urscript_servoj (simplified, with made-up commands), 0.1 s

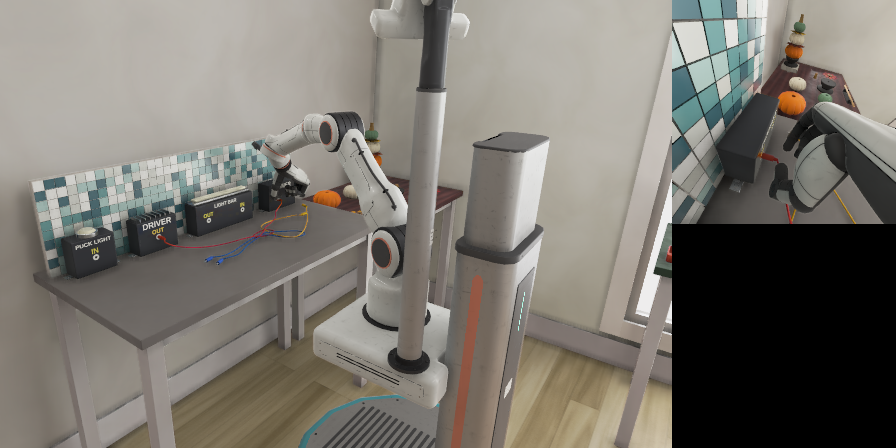R joints 20 42 70 -58 54 93, 785 -373 57, 37 -4 -93, -9 -100 0, 13, tips 24 42 155, 24 91 157, 9 62 105, -14 57 94, -30 55 85. Torso joints 327. Base. Camera -439 947 615, 55 -76 -35, -80 -60 2
servoj([0.3533, 0.7321, 1.2179, -1.0206, 0.9473, 1.6252])
rq_move(231)
set_thumb([0.024, 0.042, 0.155])
set_index([0.024, 0.091, 0.157])
set_middle([0.009, 0.062, 0.105])
set_ring([-0.014, 0.057, 0.094])
set_little([-0.030, 0.055, 0.085])
set_torso([0.327])
set_base([0.000, 0.000, 0.0000])

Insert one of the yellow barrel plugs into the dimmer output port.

servoj([0.3833, 0.6413, 1.3292, -1.0126, 0.9087, 1.6258])
set_thumb([0.024, 0.041, 0.155])
